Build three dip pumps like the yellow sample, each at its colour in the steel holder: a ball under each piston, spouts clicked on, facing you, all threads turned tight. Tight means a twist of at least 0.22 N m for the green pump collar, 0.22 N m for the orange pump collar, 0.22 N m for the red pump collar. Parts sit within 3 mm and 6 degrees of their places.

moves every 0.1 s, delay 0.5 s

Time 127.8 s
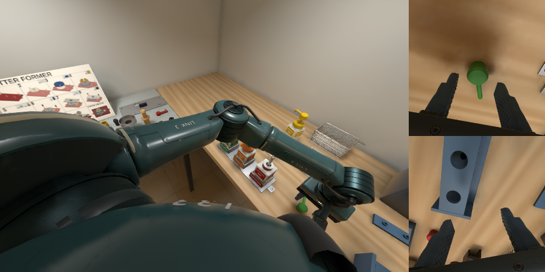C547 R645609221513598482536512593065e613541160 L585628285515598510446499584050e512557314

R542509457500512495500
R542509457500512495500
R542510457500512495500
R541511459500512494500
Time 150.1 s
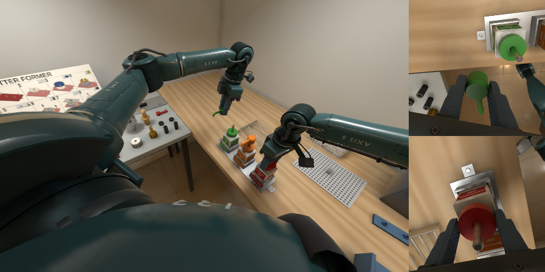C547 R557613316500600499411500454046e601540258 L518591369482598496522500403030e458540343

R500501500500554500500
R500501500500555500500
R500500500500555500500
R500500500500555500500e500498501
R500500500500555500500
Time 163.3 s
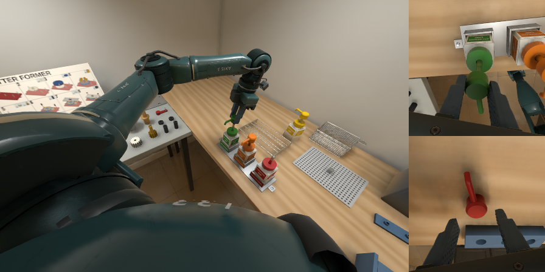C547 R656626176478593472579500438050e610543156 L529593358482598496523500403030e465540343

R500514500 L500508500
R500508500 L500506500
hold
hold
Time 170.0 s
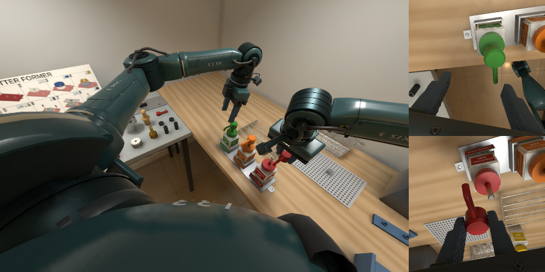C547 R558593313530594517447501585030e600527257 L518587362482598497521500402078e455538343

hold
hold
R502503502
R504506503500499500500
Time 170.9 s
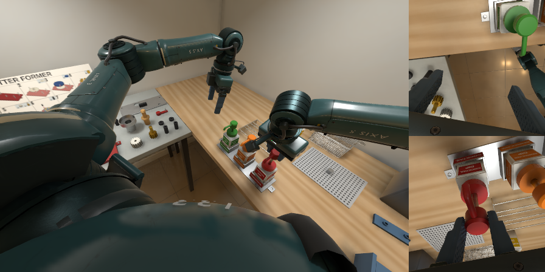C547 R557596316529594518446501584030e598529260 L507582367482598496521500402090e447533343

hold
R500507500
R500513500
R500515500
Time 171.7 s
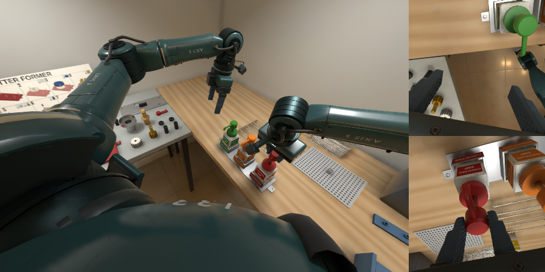C547 R557599316529594519446500584030e598531260 L507582367482598497521500402090e447533343

R501503499
R501502500
hold
hold
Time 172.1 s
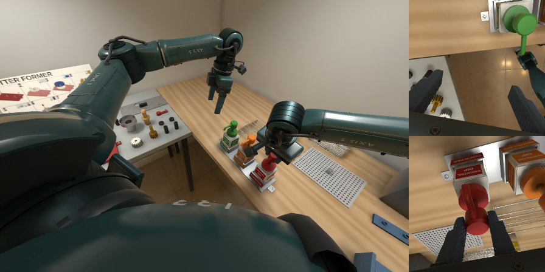C547 R557600317530593520446500584030e599531261 L508582367482598497521501402090e447534344

hold
R500502500499500500516
hold
hold
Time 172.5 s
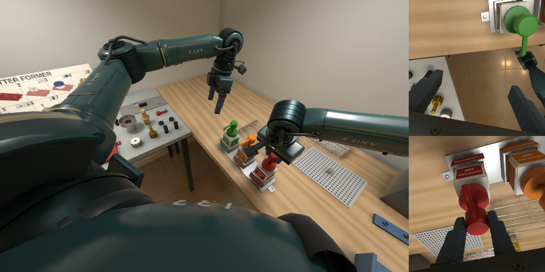C547 R557600316529594519446500584030e598531260 L507582367482598496521500402090e447533343

hold
R500500500
hold
hold
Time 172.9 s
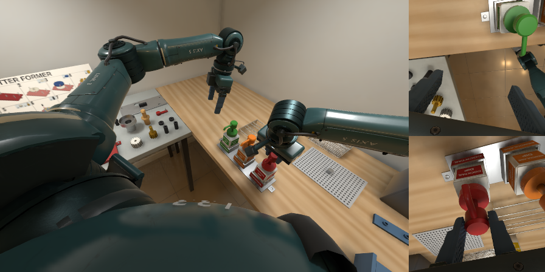C547 R557601316529594518446501584040e598531260 L507582367482598496521500402090e447533343

R501485498
R503470494500500500540
R508466484500500500540
R514469473500500500539
R519476463
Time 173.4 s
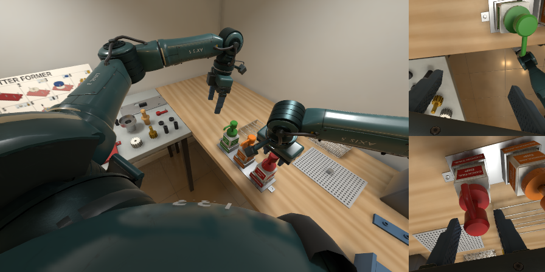C547 R557601316529594518446501584046e598531260 L507582367482598496521500402090e447533343

R522485457
R519491464
R513494474
R506497487
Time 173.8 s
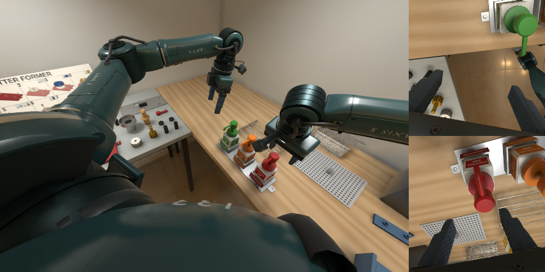C547 R560587309529594518446500584069e604524253 L507582367482598496521500402090e447533343

hold
hold
hold
hold
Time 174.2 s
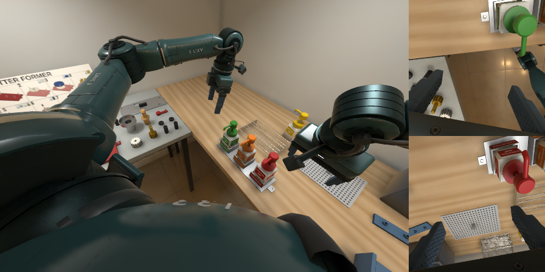C547 R568582294529594519446500584090e613521240 L507582367482598496521500402090e447533343

hold
hold
hold
hold
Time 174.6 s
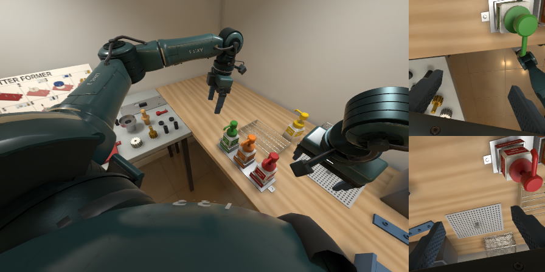C547 R569582293529594518446501584090e613521239 L507582367482598496521500402090e447533343

hold
hold
hold
hold
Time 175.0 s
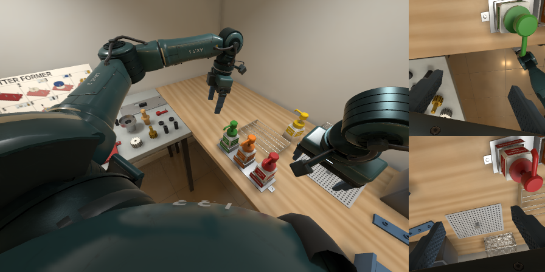C547 R569582293529594518446501584090e613521239 L507582367482598496521500402090e447533343

hold
hold
hold
hold
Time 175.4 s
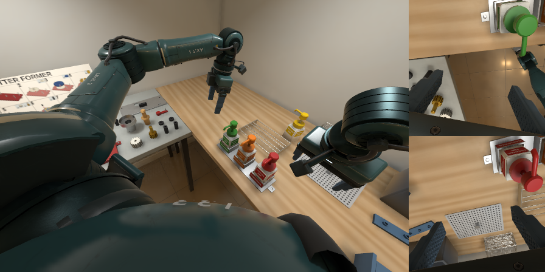C547 R569582293529594518446501584090e613521239 L507582367482598496521500402090e447533343

done
